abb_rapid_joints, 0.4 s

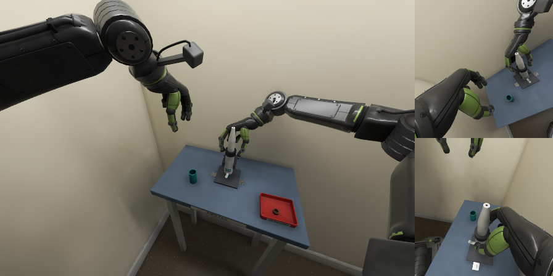R joints -62 125 61 88 147 -61 -22, 473 -199 155, -38 33 -87, 67 75 -1, 48, tips 15 15 124, 24 78 126, 7 78 126, -10 40 66, -21 39 60. L joints 120 20 -84 91 93 -78 46, 468 -28 301, 0 -1 -100, -86 51 0, 52, tips 15 -13 124, 23 -80 125, 6 -80 125, -10 -40 66, -21 -39 59. Torso joints 299. Base. Camera 108 -22 486, 80 -19 -57, -23 -97 0
T_ROB_R: MoveAbsJ [-62.5,124.9,61.3,88.1,146.6,-61.1,-22.4], vmax, fine, tool0;
T_ROB_R: g_MoveTo 48.1;
T_ROB_R: Set_thumb [15.2,15.3,124.1];
T_ROB_R: Set_index [23.5,78.4,125.6];
T_ROB_R: Set_middle [6.9,78.5,125.7];
T_ROB_R: Set_ring [-9.9,40.2,65.9];
T_ROB_R: Set_little [-20.9,38.7,59.8];
T_ROB_L: MoveAbsJ [120.2,20.1,-83.8,91.1,93.5,-78.3,45.6], vmax, fine, tool0;
T_ROB_L: g_MoveTo 51.7;
T_ROB_L: Set_thumb [15.2,-13.4,124.3];
T_ROB_L: Set_index [23.5,-80.0,125.1];
T_ROB_L: Set_middle [6.3,-80.2,125.2];
T_ROB_L: Set_ring [-9.7,-40.1,65.5];
T_ROB_L: Set_little [-21.4,-38.8,59.4];
Set_torso [298.9];
Set_base [0.0,0.0,0.0];

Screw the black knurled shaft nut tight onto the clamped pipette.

T_ROB_R: MoveAbsJ [-62.3,124.6,61.0,88.4,146.5,-60.5,-21.7], vmax, fine, tool0;
T_ROB_R: g_MoveTo 32.2;
T_ROB_R: Set_thumb [15.3,23.6,124.8];
T_ROB_R: Set_index [23.5,68.8,125.6];
T_ROB_R: Set_middle [6.1,68.1,125.7];
T_ROB_R: Set_ring [-9.9,40.3,65.4];
T_ROB_R: Set_little [-20.6,38.6,59.8];
T_ROB_L: g_MoveTo 52.0;
T_ROB_L: Set_thumb [15.3,-13.6,124.3];
T_ROB_L: Set_index [23.5,-79.9,125.1];
T_ROB_L: Set_middle [6.3,-80.1,125.3];
T_ROB_L: Set_ring [-9.8,-40.2,65.1];
T_ROB_L: Set_little [-21.2,-38.8,59.4];
Set_base [-0.1,0.1,0.0];
